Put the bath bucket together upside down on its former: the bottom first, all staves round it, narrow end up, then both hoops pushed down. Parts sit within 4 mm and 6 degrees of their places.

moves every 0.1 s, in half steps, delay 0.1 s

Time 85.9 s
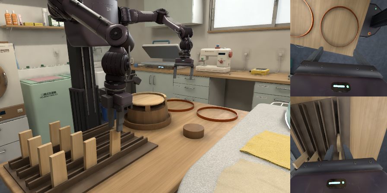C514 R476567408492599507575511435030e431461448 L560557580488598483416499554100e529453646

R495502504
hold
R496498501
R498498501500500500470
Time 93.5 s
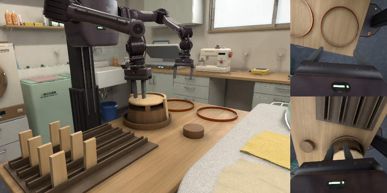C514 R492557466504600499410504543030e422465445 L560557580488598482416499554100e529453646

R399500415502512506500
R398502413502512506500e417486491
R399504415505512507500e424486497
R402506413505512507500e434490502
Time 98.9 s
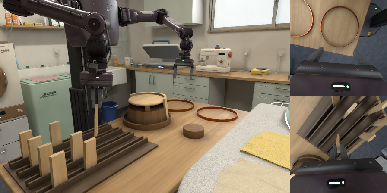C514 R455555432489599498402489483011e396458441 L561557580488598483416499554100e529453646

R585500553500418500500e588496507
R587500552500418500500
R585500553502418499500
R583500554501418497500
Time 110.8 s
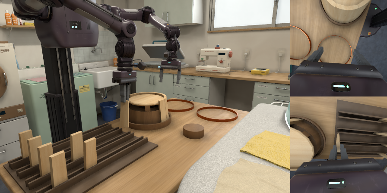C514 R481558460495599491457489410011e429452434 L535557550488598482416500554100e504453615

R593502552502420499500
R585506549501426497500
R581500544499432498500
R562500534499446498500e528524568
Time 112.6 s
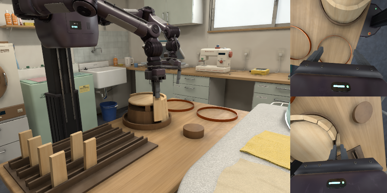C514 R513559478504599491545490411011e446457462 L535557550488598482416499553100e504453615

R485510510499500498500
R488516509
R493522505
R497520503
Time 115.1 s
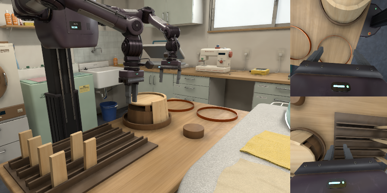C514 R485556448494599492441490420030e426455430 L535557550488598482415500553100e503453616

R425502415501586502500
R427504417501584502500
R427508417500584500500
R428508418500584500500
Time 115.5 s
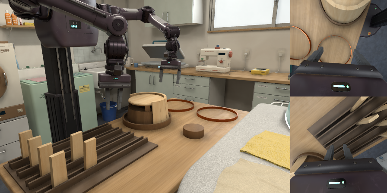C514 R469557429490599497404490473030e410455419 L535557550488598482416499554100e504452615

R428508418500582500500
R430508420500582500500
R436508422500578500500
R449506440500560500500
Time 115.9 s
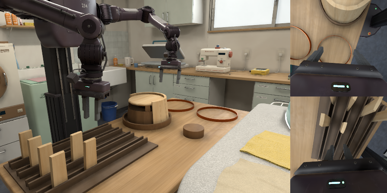C514 R454559411491599504407490536030e393459412 L535557550488598482415499553100e504452615

R465504460500540500500
R484500480500520500500
hold
R499498503
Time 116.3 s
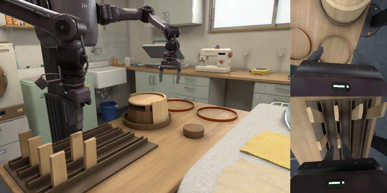C514 R446560401492599507425490565030e385460411 L535557550488598482416500553100e504452615

hold
hold
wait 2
R499500503
hold
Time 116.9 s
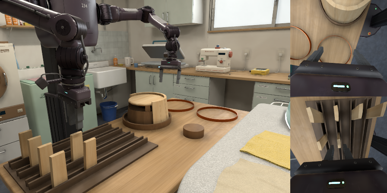C514 R446560401492599507424490565030e385460411 L535557550488598482416499553100e504452615

hold
hold
R494516502e515500501
R493532505e518506502
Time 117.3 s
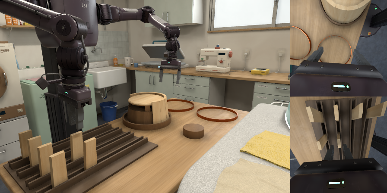C514 R446560401492599507424490565030e385460411 L535557550488598482416499553100e504452615

R494530502500500500500e516514502
R493524503e511514502
R494514502e507510502
R496506501
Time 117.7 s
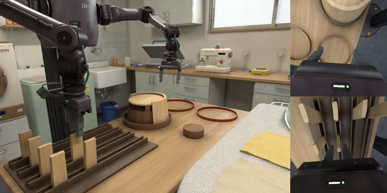C514 R445567402492599507424489565030e387462411 L535557550488598482415500553100e504453615

hold
R496500501500500500470
hold
R498500501
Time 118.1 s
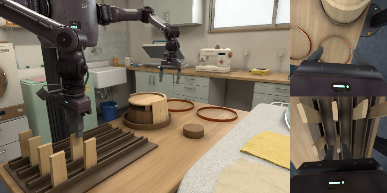C514 R445568402492599507424489565030e387463411 L535557550488598482415500553100e504453615

hold
hold
hold
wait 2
R498468501
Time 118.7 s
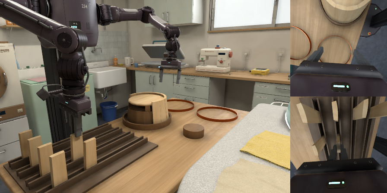C514 R445568402492599507424489565011e387463411 L535557550488598482416499553100e504453615

R500438506500496500500
R518438530500474500500
R541456557500450500500e548464507
R560478578500430500500e574468514
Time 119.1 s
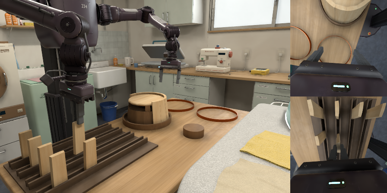C514 R448557406491599506416490553011e386459411 L535557550488598482416500553100e504453615

R569494589500418500500e587482525
R571504595500414500500
R570504593500414500500
R569504591500416500500
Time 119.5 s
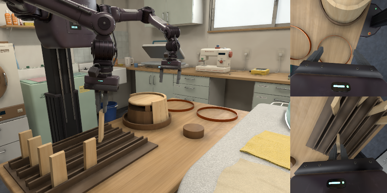C514 R464556425489599499401489494011e403454416 L535557550488598482415499553100e504453615

R569504591499416498500
R570504593501414497500
R572504592502414499500
R572504592500414500500
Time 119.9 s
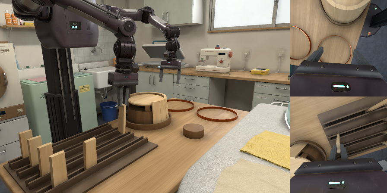C514 R478557443491599494420489441011e422453427 L535557550488598482416500553100e504453615

R572504592499416498500
R571502590501418497500
R565502584502420499500
R549502565499438498500
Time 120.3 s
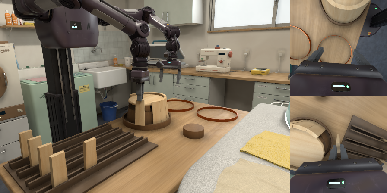C514 R497559467497599490481490402011e438453444 L535557550488598482416499553100e504453615

R532500545501458497500
R514498520502480499500
R501498504500494500500
hold
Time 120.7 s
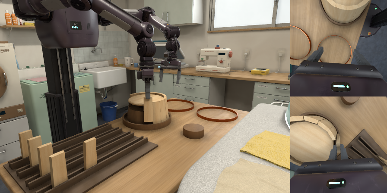C514 R503559475500599490507490401011e443453455 L535557550488598482416500553100e504453615

hold
hold
R496498501
R495502504
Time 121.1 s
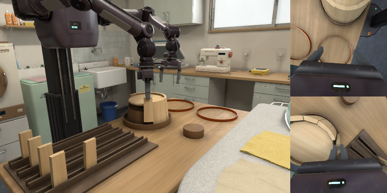C514 R503559475500599490508490401011e443453455 L535557550488598482416500554100e504453615

R492508512
R492514514
R497520508
R499522503e507526512
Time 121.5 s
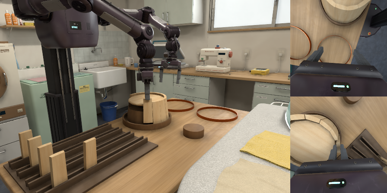C514 R503562477500599490507490401011e444454456 L535557550488598482415500553100e504453615

R499518503e504528509
R498512501500500500500e503526507
R498506501e504516509
R496502500500500500510
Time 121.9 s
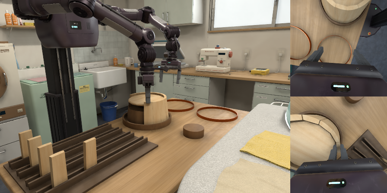C514 R503566477500599489507489401011e444459457 L535557550488598482416499553100e504453615

R496500501500500500508
hold
R496498500
hold
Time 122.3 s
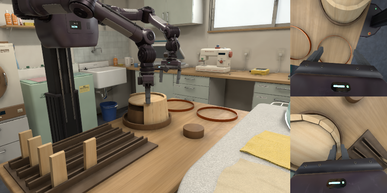C514 R503566478500599489507489401015e445459458 L535557550488598482416500554100e504453615

hold
hold
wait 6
R495498498
hold
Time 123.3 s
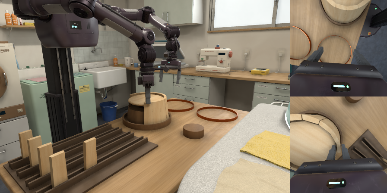C514 R503566478500599489507489401019e444459457 L535557550488598482416499553100e504453615

hold
hold
R496474500500502500500
R491452493500510500511
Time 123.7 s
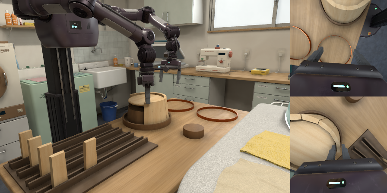C514 R503566477500599489507489401019e444459457 L535557550488598482416499553100e504453615

R472458455502536499500
R452476414500564500500
R443486391500580500500
R442492389500582500500
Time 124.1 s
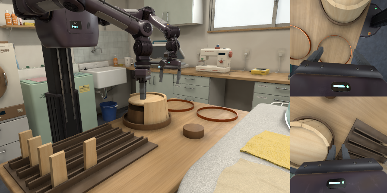C514 R498558468497599490480489403019e439455447 L535557551488598482415500553100e504453615

R441494392500582500500
R442496394500582500500e451492446 Le502500495
R444496393500584500500e452488452
R446498394500582500500
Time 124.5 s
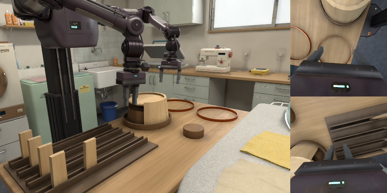C514 R484557440492599494421490440030e427455431 L535557550488598482416499553100e504453615

R444502393500582500500
R443506391500582500500
R445508390501582502500
R446510392501582502500
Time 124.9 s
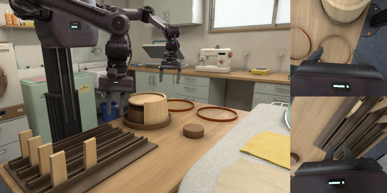C514 R473557416490599501401490499030e414457421 L535557550488598482415499553100e504452615

R447510396500580500500
R450508404498574501500
R459506426498558501500
R473504452500538500500
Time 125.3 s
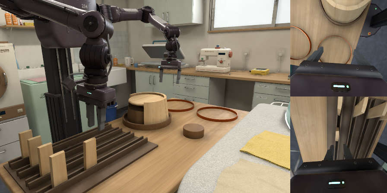C514 R462560394491599506417489555030e406462417 L535557550488598482415499553100e504452615

R486502475500518500500
hold
R497498503
hold
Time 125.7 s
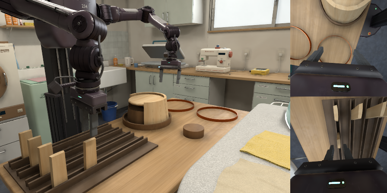C514 R460560389492599508425489565030e405463417 L535557550488598482415499553100e504452615

R496500501
R494516502497500499500
R493530505
R493532505
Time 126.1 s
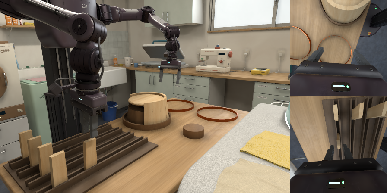C514 R459563389492599507425489565030e405464417 L535557550488598482416500553100e504452615

R494524502
R494514502
R497504503
R497500503
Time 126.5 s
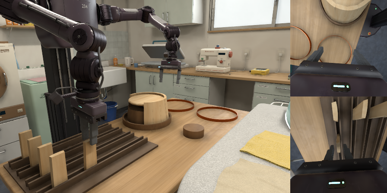C514 R459568389492599507425490565030e405467417 L535557550488598482416499553100e504452615

hold
hold
R498498501500500500470
R498500501
R496500501
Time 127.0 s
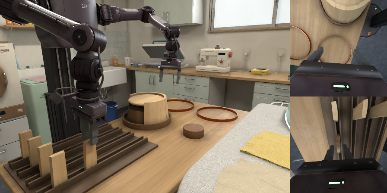C514 R459568389492599507425490565030e405467417 L535557550488598482416500553100e504452615

hold
hold
hold
hold
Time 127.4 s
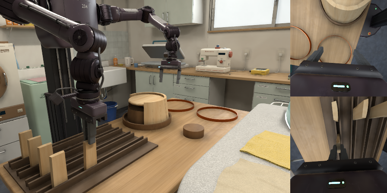C514 R459568389492599507424490565011e405467417 L535557550488598482416499553100e504452615

hold
hold
hold
R498498505
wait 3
R494468502e499478498
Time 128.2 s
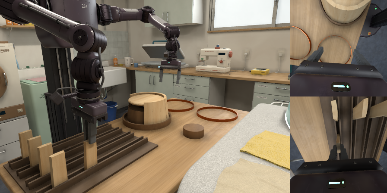C514 R459568390492599506424490565011e405467417 L535557550488598482416499553100e504452615

R497438508500496500500
R505436530500482500500
R517454560500462500500e506468500
R529478587500444500500e524468508
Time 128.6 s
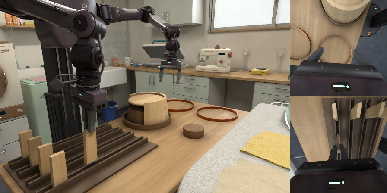C514 R460558393492600506421490560011e402460415 L535557550488598482416499553100e504452615

R538498605501432502500e542482520
R541506613501428502500e552492523
R541504613500428500500e552492525
R541504613499428498500e556490530
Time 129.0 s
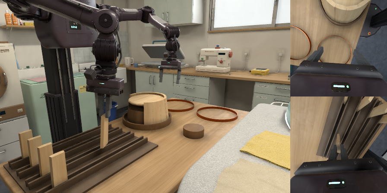C514 R468556414489599501402489515011e408455418 L535557550488598482415499553100e504452615

R539504612500428500500
R539504612500428500500
R541506613502428499500
R541506613502428499500
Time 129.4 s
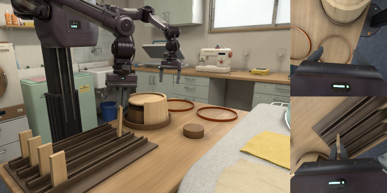C514 R478557439490599495409489460011e421453426 L535557550488598482416500553100e504452615

R540504611500428500500
R539504607500430500500
R537504602500436500500
R528502579502450499500
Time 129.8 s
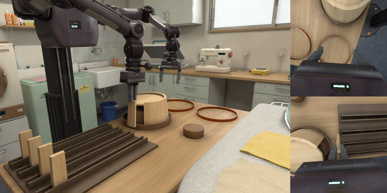C514 R486559461493599491438489422011e435453440 L535557550488598482416499553100e504452615

R518500551501466497500
R507500523499482498500
hold
hold
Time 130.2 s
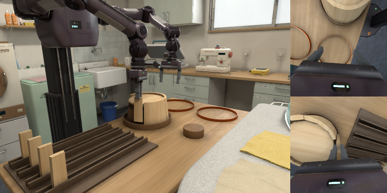C514 R493560477497599489469489406011e440453449 L535557550488598482415499553100e504452615

hold
R496498501
hold
R497500503
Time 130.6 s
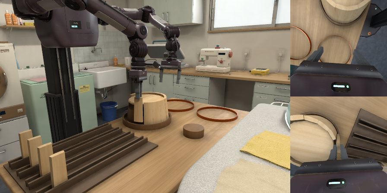C514 R493560477497599489469489406011e440453449 L535557550488598482416499554100e504452615

R501504508503500501500
R502512510
R500520506501500502500
R501520502
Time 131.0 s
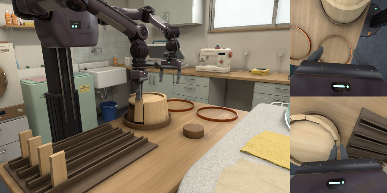C514 R493561478496599490469490405011e441455450 L535557550488598482415500553100e504452615

R500516500
R499512498
R497508499
R496504501500500500510
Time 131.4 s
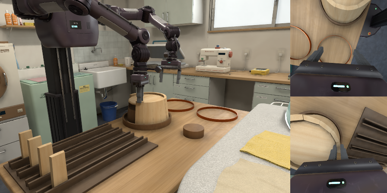C514 R494565479496599490469489406011e442458452 L535557550488598482416499553100e504452615

R496500501500500500508
hold
hold
hold
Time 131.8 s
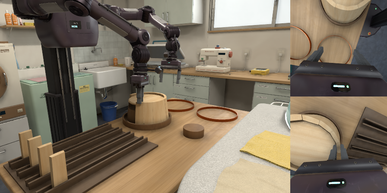C514 R494566479496599490469489406018e442458453 L535557550488598482416499554100e504452615

hold
hold
hold
hold
hold
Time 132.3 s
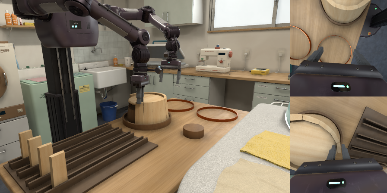C514 R494566479496599490469489406019e442458452 L535557550488598482415499553100e504452615

R497498497
hold
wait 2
R494472500499502498500
R485450495499508498511
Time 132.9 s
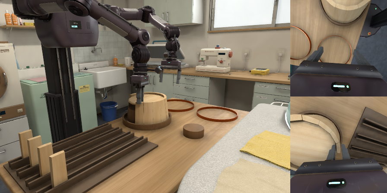C514 R494566478496599490469489406019e442458452 L535557550488598482416499553100e504452615

R453458467500528500500
R416478438501548502500
R400488423502558499500
R396492420500560500500
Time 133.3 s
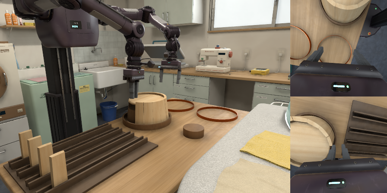C514 R484558472494599491450489414023e435453440 L535557551488598482415499553100e504452615

R397494422500560500500
R396494424501560502500e404496430
R396496424501560502500e400496442
R398498424499560503500e392502447
